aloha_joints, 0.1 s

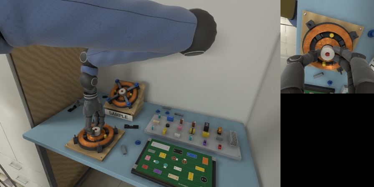R joints 86 35 -112 128 -74 -18 162, 513 -163 66, 0 -1 -100, 94 33 0, 32, tips 0 -29 177, 15 25 178, -15 26 177. Torso joints 854. Base. Camera 87 -697 583, 76 48 -44, 54 -84 1
[1.494, 0.605, -1.962, 2.232, -1.298, -0.314, 2.832, 0.21, 0.000, -0.029, 0.177, 0.015, 0.025, 0.178, -0.015, 0.026, 0.177, 0.854, 0.000, 0.000, 0.000]

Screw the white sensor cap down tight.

[1.502, 0.601, -1.969, 2.232, -1.293, -0.310, 2.560, 0.12, 0.000, -0.028, 0.177, 0.015, 0.025, 0.178, -0.015, 0.026, 0.177, 0.854, 0.000, 0.000, 0.000]
